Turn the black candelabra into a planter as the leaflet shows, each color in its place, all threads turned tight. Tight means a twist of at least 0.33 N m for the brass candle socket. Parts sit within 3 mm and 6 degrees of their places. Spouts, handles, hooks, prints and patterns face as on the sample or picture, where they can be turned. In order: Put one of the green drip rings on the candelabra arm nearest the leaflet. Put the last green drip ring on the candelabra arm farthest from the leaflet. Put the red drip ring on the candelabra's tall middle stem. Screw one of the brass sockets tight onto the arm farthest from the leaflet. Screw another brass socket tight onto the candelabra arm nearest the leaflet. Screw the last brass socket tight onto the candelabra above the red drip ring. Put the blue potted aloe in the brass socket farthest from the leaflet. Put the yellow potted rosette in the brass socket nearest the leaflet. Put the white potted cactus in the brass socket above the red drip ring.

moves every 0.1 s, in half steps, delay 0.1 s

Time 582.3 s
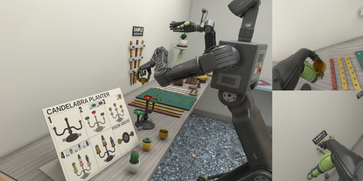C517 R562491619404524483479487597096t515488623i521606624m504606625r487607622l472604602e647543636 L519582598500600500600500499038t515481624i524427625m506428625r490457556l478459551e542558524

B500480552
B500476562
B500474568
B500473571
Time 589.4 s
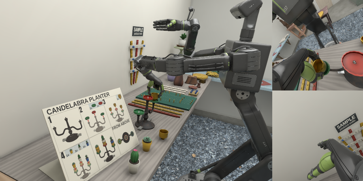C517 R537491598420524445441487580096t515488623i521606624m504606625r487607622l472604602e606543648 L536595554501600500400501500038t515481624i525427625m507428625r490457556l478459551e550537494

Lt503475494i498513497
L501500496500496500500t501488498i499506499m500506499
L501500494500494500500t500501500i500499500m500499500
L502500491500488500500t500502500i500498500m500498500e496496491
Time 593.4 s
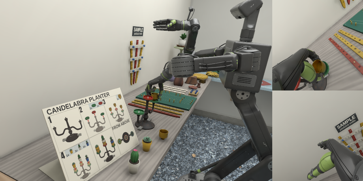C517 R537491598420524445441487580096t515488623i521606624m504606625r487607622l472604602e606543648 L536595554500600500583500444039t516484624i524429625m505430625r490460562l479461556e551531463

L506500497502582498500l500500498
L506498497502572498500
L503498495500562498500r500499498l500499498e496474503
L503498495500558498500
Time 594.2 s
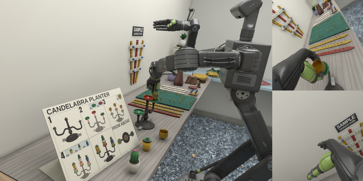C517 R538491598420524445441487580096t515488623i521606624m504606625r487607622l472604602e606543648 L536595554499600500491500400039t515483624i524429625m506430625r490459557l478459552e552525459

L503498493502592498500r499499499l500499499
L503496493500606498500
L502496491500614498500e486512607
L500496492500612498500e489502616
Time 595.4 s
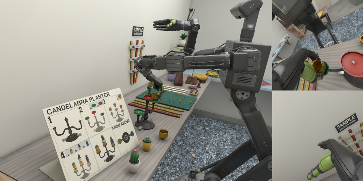C517 R537491598420524445441487580096t515488623i521606624m504606625r487607622l472604602e606543648 L537595553500600501400500501039t514483624i524429625m506429625r490458556l478458551e549533493

hold
hold
L502498498500500500500
hold
hold
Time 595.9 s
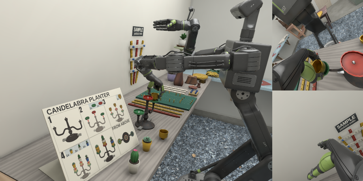C517 R537491598420524445441487580096t515488623i521606624m504606625r487607622l472604602e606543648 L537595553500600501400500501039t515483624i524429625m506429625r490458556l478458551e549533493

hold
Lt501476495m500514496r500499500
L502496498498496498500t500488498i499507498m500507498
L499494496498492498500t500501500i500499500m500499500r500501500
L501496496498486498500t500502500i500498500m500498500r500501500
L503496495498476500500t500504500i500496500m500496500
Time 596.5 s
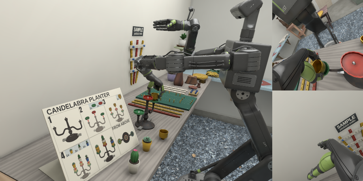C517 R537491598420524445441487580096t515488623i521606624m504606625r487607622l472604602e606543648 L537595553500600501400500499041t514484624i524427625m506428626r490457556l478458551e549533493

L504496497498456500500t501508500i500491500m500490499r500501502l500501502
L504498497498434500500t501506500i499491500m500490499r500501503l500501503e499502439
L504498497500412500500t501501500i499495500m500494500r500501507l501502506
L504498499500396500500r500501506l501501503e509498397
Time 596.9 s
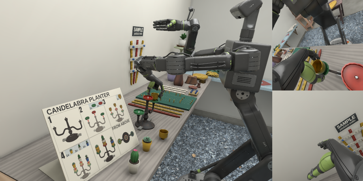C517 R537491598420524445441487580096t515488623i521606624m504606625r487607622l472604602e606543648 L537595553499600500405499468056t515490624i524419626m506419625r490459558l478459552e548534484

L504500499500390500500
L502498500500392500500r500500502l500500502e514474414
L502498502500406500500r500500502
L500496502500424500500r500500502e507454462
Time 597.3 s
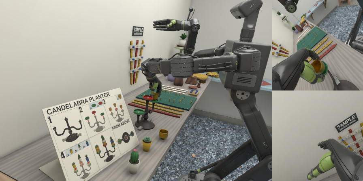C517 R537491597420524445441487580096t515488623i521606624m504606625r487607622l472604602e606543648 L537595553500600499455499411056t515489624i523418626m506418626r490460564l478460556e551531464

L500498502500434500500r500500502l500500502
L500498502500436502500
L502498502500440502500e500454500
L502498500500442500500l501501501
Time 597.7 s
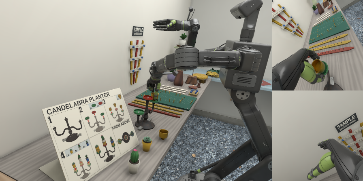C517 R537491598420524445441487580096t515488623i521606624m504606625r487607622l472604602e606543648 L537595553500600499506499400055t515489624i523418626m506418626r490460566l478460559e551522459

L500498500500444500500
L500500500500440500500
L498498500500426502500
L498498498500416502500
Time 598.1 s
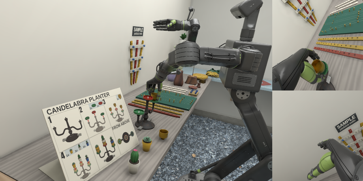C517 R537491598420524445441487580096t515488623i521606624m504606625r487607622l472604602e606543648 L537595553501600499546499411055t515489624i523418626m506418626r490460566l479461559e551520459

L498496500500404502500e487528549
L498496500498394502500
L500496500498388502500
L500498498498386502500t500497500i500502500m500503500e492532595
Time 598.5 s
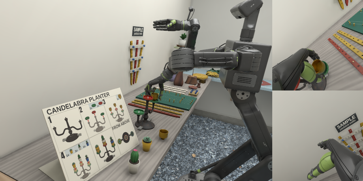C517 R537491597420524445441487580096t515488623i521606624m504606625r487607622l472604602e606543648 L536595554501600500592500460055t515489624i523418626m506418626r490460566l479461560e549527468

L502500498498400502500t500495500i500505500m500505500
L504498497498420500500t500495500m500505500
L503500495498450498500t500501500i500505500m500506500e502516544
L502498498498480500500t500502500i500505500m500506500
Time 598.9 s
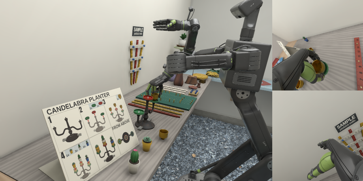C517 R537491598420524445441487580096t515488623i521606624m504606625r487607622l472604602e606543648 L536595554500600501595500532048t515485624i523422626m506422626r490460566l479461560e548533485

Li500505500m500506500
L502498498500500500500i500505500m500506500
Li500505500m500501499
Li500506500
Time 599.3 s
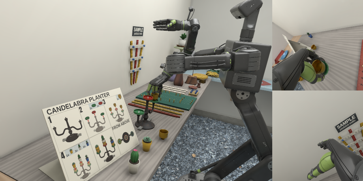C517 R537491598420524445441487580096t515488623i521606624m504606625r487607622l472604602e606543648 L535595553500600500592500540045t515487624i523427626m506427626r490460566l479461560e548534488

Lt500494499i500503499m500504498r500500499
L504498499500526500500t501484498i499506498m500509498r500500497l500499498
L504498499500560500500t502475496i499511497m500513497l501500497
L504498499502588498500t501475495i499513497m500514496r500500497e498472427
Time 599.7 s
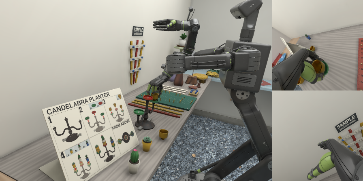C517 R537491598420524445441487580096t515488623i521606624m504606625r487607622l472604602e606543648 L536595554500600500596500528040t516484624i524429625m506428625r490460565l479461558e548533486

L502498500502604498500t501475495i499514497m500515496r500500497l501500498
L504498499502610498500t500482497i499511498m500512497r500500497l501500498e509466409
L504500499502612498500t500479496i498511497m500513496r500500497l500500498
L506500499502602498500t500476495i498513497m500514495r500500497l500500498e514470434
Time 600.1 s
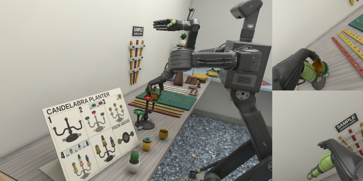C517 R537491598420524445441487580096t515488623i521606624m504606625r487607622l472604602e606543648 L536595554500600499589499454039t516484624i524430625m506429626r490460561l479461555e549527469

Re497502496 L506500497502590498500t501474494m499515495l500500498e511460459
L506500497502580498500r500499497l500499498e506452487
L506500497502568498500l500499498
L506498497502556498500m500515495
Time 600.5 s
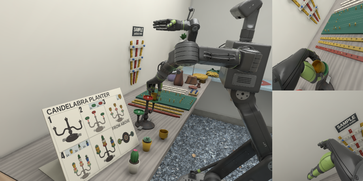C517 R537491598420524445441487580096t515488623i521606624m504606625r487607622l472604602e606543647 L537595554500600500542500409039t516483624i524430625m505429625r490460558l479460553e551518460

L504498497500550498500
L504500497500550500500r500499499l500499499
L504498497500552500500e499552492
L503498495500562498500t500479496i499511497m500512496e501584494
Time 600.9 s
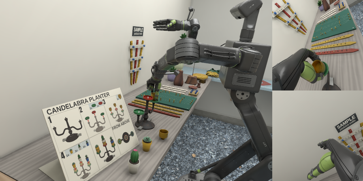C517 R537491598420524445441487580096t515488623i521606624m504606625r487607622l472604602e606543647 L537595554499600500506500400039t516484624i524430625m506429625r490459557l478459552e551515461

L503500495500570498500t500481496i499510497m500511496r499498499l500499499e500584510
L505498493500578498500t500478495i499511497m500513495
L503498493500592500500t500475495i498512497m500514495
L503498495502606500500i498513497m500516495
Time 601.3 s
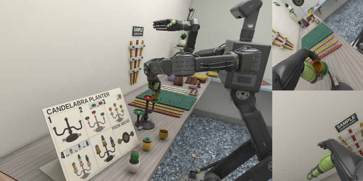C517 R537491598420524445441487580096t515488623i521606624m504606625r487607622l472604602e606543648 L537595553500600500455500411039t514483624i524430625m506428625r490457556l478458551e551531462

L501496496502614500500t502475494e487512604
L501496496500612500500t502478496i499511498m500514496
L499496496500602500500t501482497i499509498m500512496
L499496496500582500500t501479496i499510497m500513496e501492591
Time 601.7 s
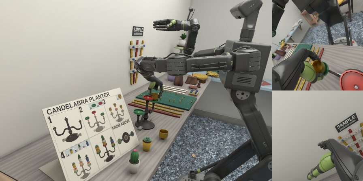C517 R537491598420524445441487580096t515488623i521606624m504606625r487607622l472604602e606543647 L537595553500600500404500471039t515484624i524430626m506429626r490457556l478458550e548534482

L502496498500548500500t501480496m500512496
L502496498t501478495i498511497m499513495
Lt500475495i498512497m499515495
Lt500478495i498511497m499513495
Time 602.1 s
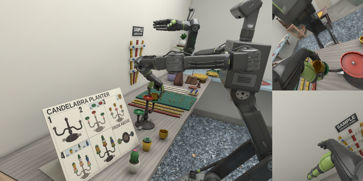C517 R537491598420524445441487580096t515488623i521606624m504606625r487607622l472604602e606543647 L537595553500600500400500501039t516484624i524430625m506429626r490457556l478458550e549533493

Lt500482497i499509498m500511496
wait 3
L500494500500496500500t499487498i499507499m500508498
L500494500500494500500t500496500i500502500m500502500
L500496500500488500500t500501500i500499500m500499500
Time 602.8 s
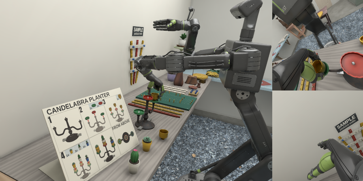C517 R537491598420524445441487580096t515488623i521606624m504606625r487607622l472604602e606543648 L537595553500600500400500500039t516484624i524430626m506428626r490457556l478458550e549533493

L502496500500478500500t500504500i500497500m500497500
L502496500500456500500t500505499i499494499m500494499
L502498500500434500500t500508500i499489499m500490499r500501502l500501501
L502500498500412502500t500503500m500493499r500502506l501502505e501500410
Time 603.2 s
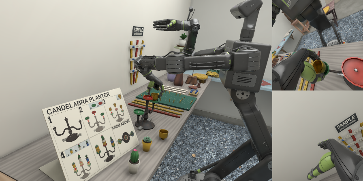C517 R537491598420524445441487580096t515488623i521606624m504606625r487607622l472604602e606543647 L537595553500600500402500481047t516487624i524426626m506425626r490457556l478458550e549534489

L504500497500396502500t500499500i500495500r500501505l501503505
L504498497500390500500r501503505l501502506e512488400
L502498500500392500500t499498500i500501500r501502504l500500503
L500498502500408500500r500501503l500500503e511460439
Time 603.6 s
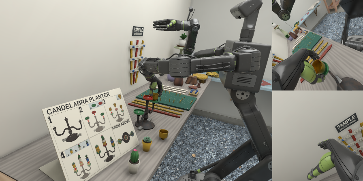C517 R537491597420524445441487580096t515488623i521606624m504606625r487607622l472604602e606543648 L537595553500600499439499421056t516489624i524417625m506418625r490459561l478461556e550533468

L502500502500424500500
L500500500500432502500r500499501
L500498500500436502500r500499502l501500501
L502498502500440500500e499450504
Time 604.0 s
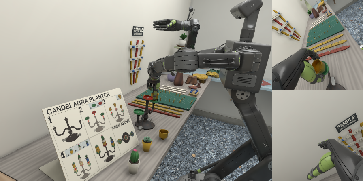C517 R537491598420524445441487580096t515488623i521606624m504606625r487607622l472604602e606543647 L536595553500600500494500400055t515489624i524418625m506418625r490460564l478461559e551524459

L502498500500442500500
L502498500500444500500
L500500500500440500500
L498498498498428502500
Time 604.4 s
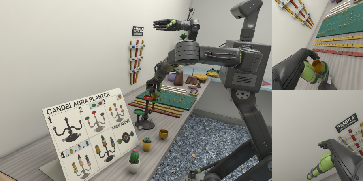C517 R537491598420524445441487580096t515488623i521606624m504606625r487607622l472604602e606543647 L537595553500600500536500407055t515489624i524418625m506418625r490460566l479461559e551518459

L498496498498416502500
L498496500500404502500e487532551
L500498500500394502500
L502498500500388502500e486532590
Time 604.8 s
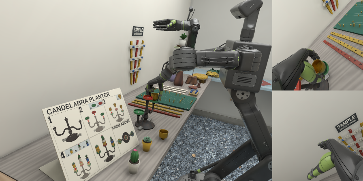C517 R537491597420524445441487580096t515488623i521606624m504606625r487607622l472604602e606543647 L536595553501600500582499443055t515489624i524418625m506418625r490460566l479461559e550525464

L502498498498386502500t500498500i500502500m500502500
L502498498498400500500t500495500i500505500m500505500e497524592
L504498497498420500500
L504498497498450500500t500495500i500505500m500505500
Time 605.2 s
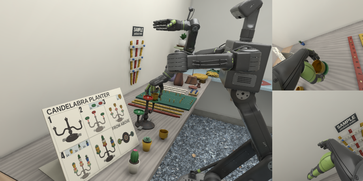C517 R537491598420524445441487580096t515488623i521606624m504606625r487607622l472604602e606543647 L536595554500600501598500518052t515487624i524420625m506420625r490460566l479461559e548531482

L504500497498480500500t501501500i500505500m500505500
Lm500505500
Li500504500m500505500
Lt500501500i500504500m500499500
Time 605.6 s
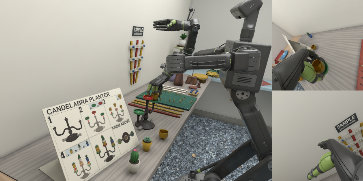C517 R537491598420524445441487580096t515488623i521606624m504606625r487607622l472604602e606543647 L536595554500600500592500540045t515486624i524426625m506426625r490460566l479461559e548533488

L502498498i500504500m500499500
Lt500492500i500502500m500503499r500500499
Lt501482498i499506499m500509498r500500497l500500498
L502498500500510500500t502473494i499511497m500513496
L502498500500540500500i499512497r500500497l501500497
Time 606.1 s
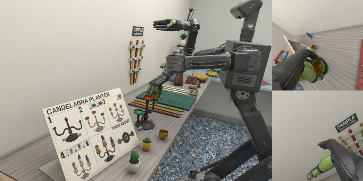C517 R537491598420524445441487580096t515488623i521606624m504606625r487607622l472604602e606543647 L536595554500600500592500539040t516483625i524428625m506427625r490460564l479461558e548533488

L500498498502572498500t501475494i499514497m499514496r500500497
L500498498502596498500t501482497i499510498m499511497r500500497l501500498e501470416
L502500500502608500500t501481496r500500497l500500498
L502500500502612500500t501477495i498510498m500511497r500500497l500500498e512468412
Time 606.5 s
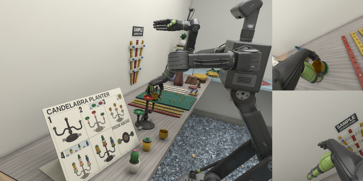C517 R537491598420524445441487580096t515488623i521606624m504606625r487607622l472604602e606543647 L536595554500600500599500483039t516484624i524429625m506429625r490460561l479461556e548529477

L502500500502608498500t501474494i498512497m500512496l500500498
L504500499500598498500t501472493r500499497l500499498e512470447
L504500499500586498500l500499498e509452472
L504500499502576498500i499513497m500513496
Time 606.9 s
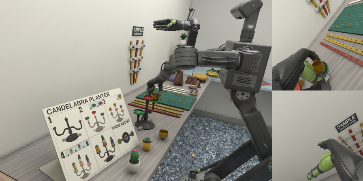C517 R537490597420524445441487580096t515488623i521606624m504606625r487607622l472604602e605543647 L537595554500600499560499420039t516483624i523429625m506429625r491460558l479460553e551523461

L504498497502562498500r499499499l500499499e501456506
L502498498502552498500
L502498500500548500500
L502498500500550500500t501475494i498512497m500512496r500499499l500499499e499538494
